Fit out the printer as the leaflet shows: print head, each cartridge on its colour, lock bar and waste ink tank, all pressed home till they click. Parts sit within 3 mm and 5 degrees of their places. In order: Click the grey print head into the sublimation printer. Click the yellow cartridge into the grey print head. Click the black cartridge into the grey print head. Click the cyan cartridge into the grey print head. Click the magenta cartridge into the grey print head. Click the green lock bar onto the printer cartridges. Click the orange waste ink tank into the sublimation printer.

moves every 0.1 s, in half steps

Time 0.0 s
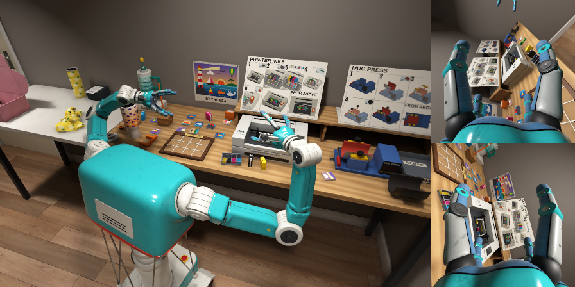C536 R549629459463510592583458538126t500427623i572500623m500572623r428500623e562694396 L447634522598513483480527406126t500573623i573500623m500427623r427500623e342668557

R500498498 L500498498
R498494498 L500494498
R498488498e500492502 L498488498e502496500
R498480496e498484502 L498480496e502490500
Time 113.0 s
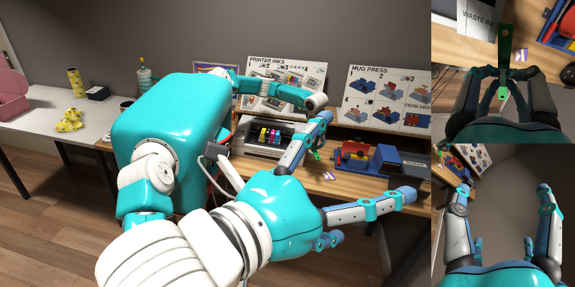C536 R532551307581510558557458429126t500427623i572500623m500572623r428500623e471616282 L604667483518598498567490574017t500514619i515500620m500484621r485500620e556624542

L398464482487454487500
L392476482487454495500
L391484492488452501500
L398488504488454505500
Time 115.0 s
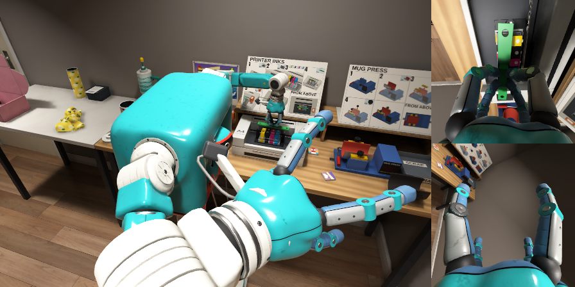C536 R532551307581510558557458429126t500427623i572500623m500572623r428500623e471616282 L571665527502600500457501590017t500514619i515500620m500484621r485500620e512624567

L497506528498486504500
L496504516500492502500
L495502507
L496500502500498500500
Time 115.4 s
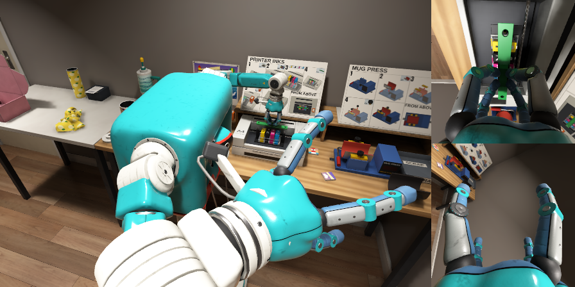C536 R532551307581510558557458429126t500427623i572500623m500572623r428500623e471616282 L570666530500600500453500588017t500514619i515500620m500484621r485500620e509624568

hold
hold
L498502500
L496508502498500498500
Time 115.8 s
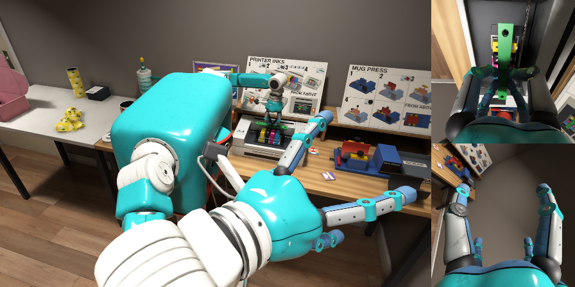C536 R532551307581510558557458429126t500427623i572500623m500572623r428500623e471616282 L570667530500600500452501588017t500514619i515500620m500484621r485500620e509625567

L496514502498500496500
L498516502
L498506500
L498496500
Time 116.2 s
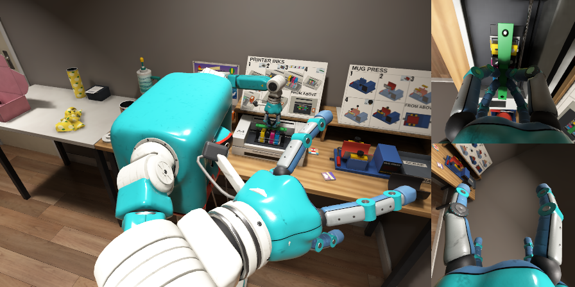C536 R532551307581510558557458429126t500427623i572500623m500572623r428500623e471616282 L570669530502600499452502588017t500514619i515500620m500484621r485500620e506626567

L500498500
L500506500
L500510500
L498510500
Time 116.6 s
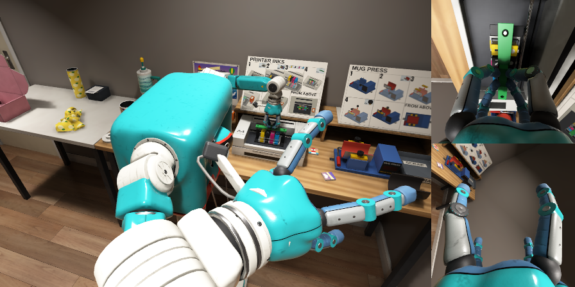C536 R532551307581510558557458429126t500427623i572500623m500572623r428500623e471616282 L570671530502600499452502588017t500514619i515500620m500484621r485500620e506627567

L498510500
L498510500
hold
L498500500
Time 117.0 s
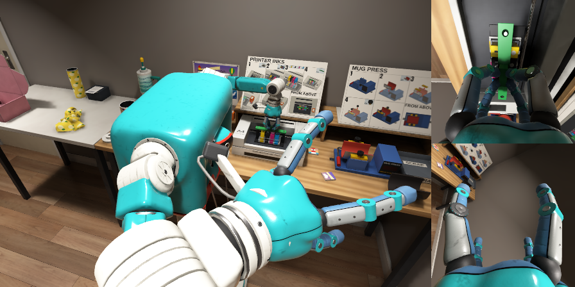C536 R532551307581510558557458429126t500427623i572500623m500572623r428500623e471616282 L570673530502600499452502588017t500514619i515500620m500484621r485500620e506628567

hold
hold
L498504500
L498510500
L498512500
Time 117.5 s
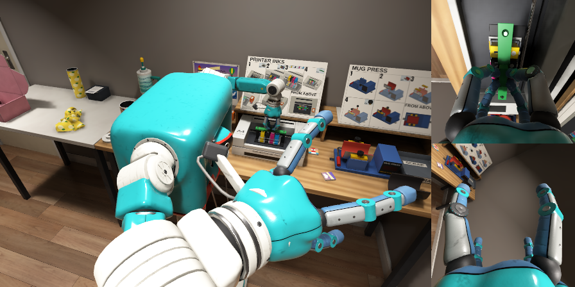C536 R532551307581510558557458429126t500427623i572500623m500572623r428500623e471616282 L570674530502600498452503588018t500515619i515500620m500484621r485500620e506628567

L498514500500500500500
L498518500
L498522500
hold
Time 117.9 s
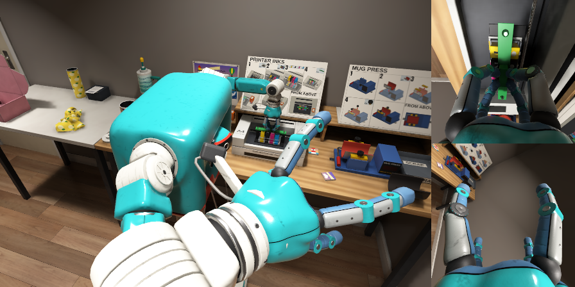C536 R531551307581510558557458429126t500427623i572500623m500572623r428500623e471616282 L570674530503600498452503588018t500515619i515500620m500484621r484500620e505628566

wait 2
L498510500
L500500498500500500500t500474479i463500462m500539461r538500462
L500498498t500481487i469500475m500532474r531500475
Lt500496498i489500494m500512493r511500494
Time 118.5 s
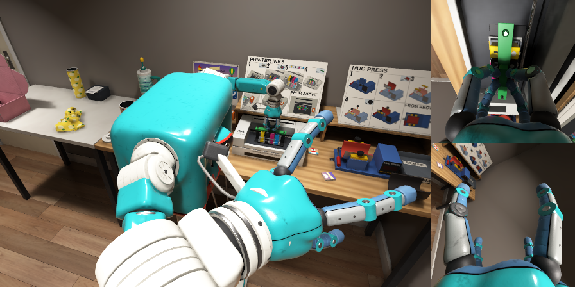C536 R532551307581510558557458429126t500427623i572500623m500572623r428500623e471616282 L570674530503600498452503588018t500515619i515500620m500484621r485500620e505628567

Lt500508503i507500502m500494501r494500502
Lt500509504i510500503m500491503r491500503
Lt500509504i511500503m500490503r489500503
L500496500t500506502i507500502m500494502
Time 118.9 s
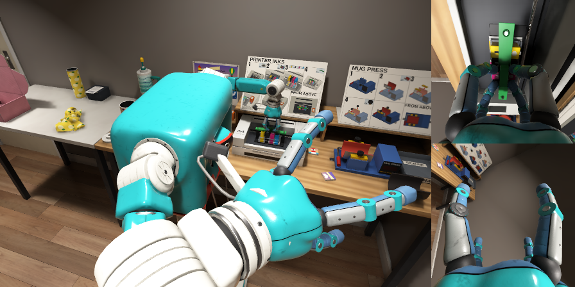C536 R532551307581510558557458429126t500427623i572500623m500572623r428500623e471616282 L570674530503600498452503588034t500524623i523500623m500477623r477500623e505628567

L500486500t500501501i502500501m500498501r498500501
L500472502t500503500i504500500m500496500r497500500
L500450502t500511500i512500500m500488500r489500500
L500428502500498500500t500516500i516500500m500484500r484500500e511454515
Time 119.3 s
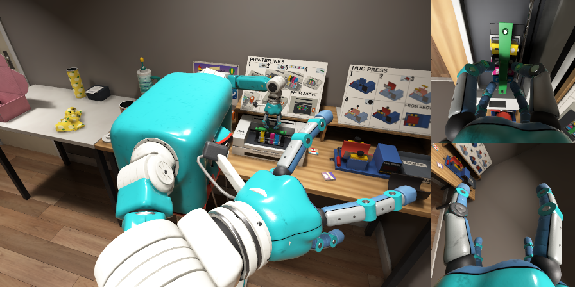C536 R532551307581510558557458429126t500427623i572500623m500572623r428500623e471616282 L570669530503600498452503588045t500529624i529500623m500471624r471500624e506626567

L500402502500496498500e514422521
L498384502502492496500t500506499e508404521
L496378504503486492500e500408516
L493378511505482487500e489418511
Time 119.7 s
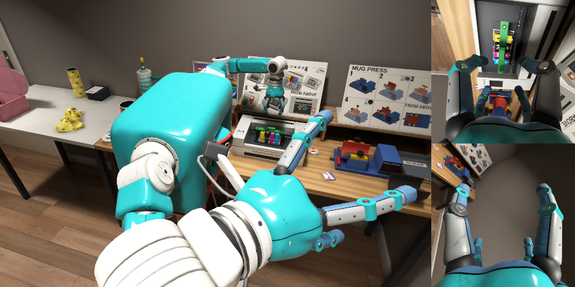C536 R532551307581510558557458429126t500427623i572500623m500572623r428500623e471616282 L570648531506600499448504585069t500541623i541500623m500459624r459500624e508607571

L484384522508478483500e475436508
Re500500500 L477394534510476481500e462454506
Re500502500 L467408551512476481500e450474505
Re500502500 L458424566516474482500e446498503
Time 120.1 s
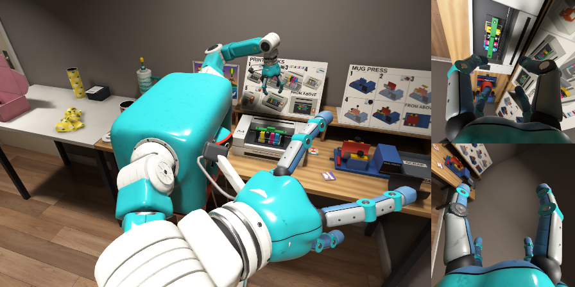C536 R532551307581510558557458429126t500427623i572500623m500572623r428500623e471616282 L565622538520598509434506575070t500542623i541500623m500458624r458500624e500597573

Re500500500 L451442579519472484500e436506502
L446460588521472488500e430514501
L443476594519472492500e429526497
L441488596516472496500e431528493
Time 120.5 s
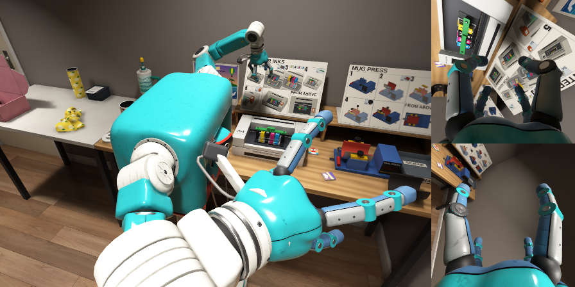C536 R532551307581510558557458429126t500427623i572500623m500572623r428500623e471616282 L554613557526593527420504560070t500542623i541500623m500458624r458500624e486601573

L439496600510472499500e428518487
L439498602506472501500e428510485
L439498602504472502500
L437500600504472500500
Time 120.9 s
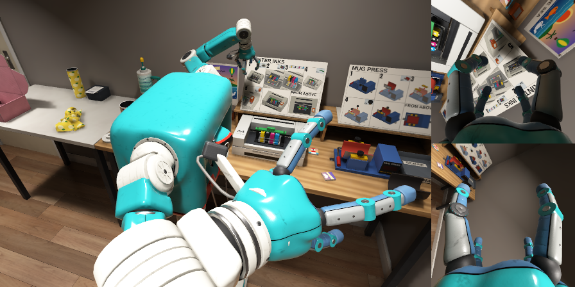C536 R532551307581510558557458429126t500427623i572500623m500572623r428500623e471616282 L541612580519591537409502542070t500542623i541500623m500458624r458500624e471604569

L437506600504472500500
L439514600504472500500e460520484
L443530596504474498500e468530483
L446548589504474496500
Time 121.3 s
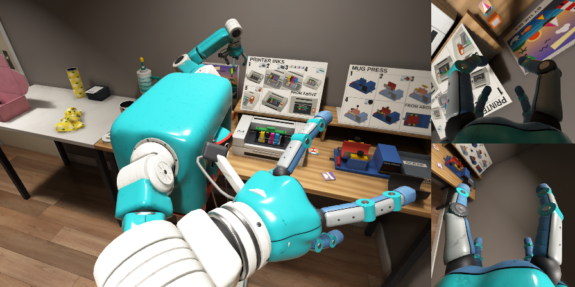C536 R532551307581510558557458429126t500427623i572500623m500572623r428500623e471616282 L527616602512590542403502523070t500542623i541500623m500458624r458500624e462609566

L455570575499474494500
L463588560493476493500
L476598540483478490500
L486602525473478487500
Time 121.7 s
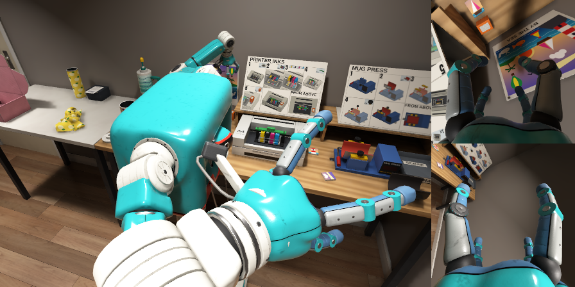C536 R532551307581510558557458429126t500427623i572500623m500572623r428500623e471616282 L519635616509592538400509504070t500542623i541500623m500458624r458500624e458618562

L493604513468480483500
L497604506466480483500
L498602502464480485500
L498600500464482485500
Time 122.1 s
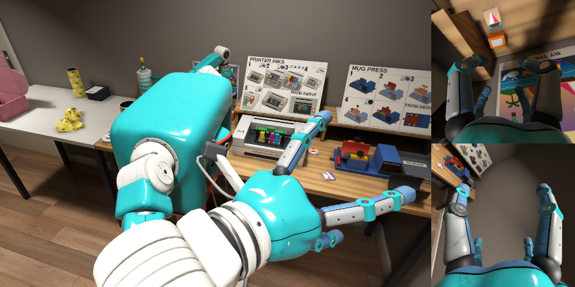C536 R532551307581510558557458429126t500427623i572500623m500572623r428500623e471616282 L518658617517597515403519484070t500542623i541500623m500458624r458500624e462629559

L498594500469482487500e520530494
L498584500473484491500
L498566500479486492500
L500550500485490493500
